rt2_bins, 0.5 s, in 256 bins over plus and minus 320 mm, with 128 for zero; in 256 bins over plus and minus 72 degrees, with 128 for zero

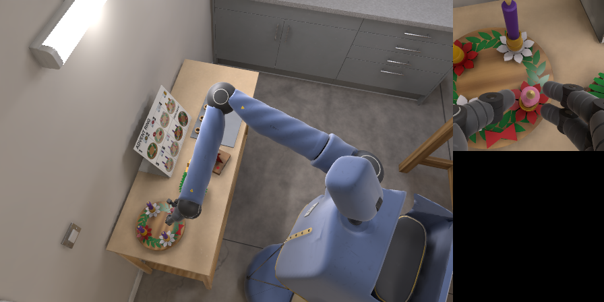R 698 147 120, 50 2 -86, 2 -100 -1, 32, tips 0 -28 176, 15 26 178, -15 26 178. Base. Camera 244 424 1576, 25 -42 -87, -85 -52 1

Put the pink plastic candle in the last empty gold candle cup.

0 119 128 140 128 128 128 158 128 122 128 128 134 128 128 134 128 128 128 128
